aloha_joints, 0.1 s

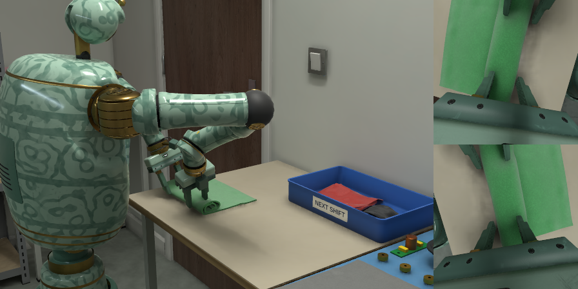R joints 101 29 -126 127 -149 56 9, 379 -55 833, 22 33 -92, 97 0 24, 46. L joints 90 39 -113 129 -151 64 -7, 381 78 832, 23 -33 -92, -97 -1 -24, 47. Torso joints 296. Base. Camera -459 -1491 1491, 51 81 -28, 84 -54 -2
[1.562, 0.689, -1.979, 2.245, -2.627, 1.123, -0.118, 0.42, 1.767, 0.505, -2.193, 2.218, -2.597, 0.971, 0.165, 0.42, 0.296, 0.000, 0.000, 0.000]

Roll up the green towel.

[1.538, 0.687, -1.988, 2.234, -2.675, 1.118, -0.105, 0.32, 1.740, 0.502, -2.199, 2.205, -2.649, 0.977, 0.176, 0.32, 0.296, 0.000, 0.000, 0.000]
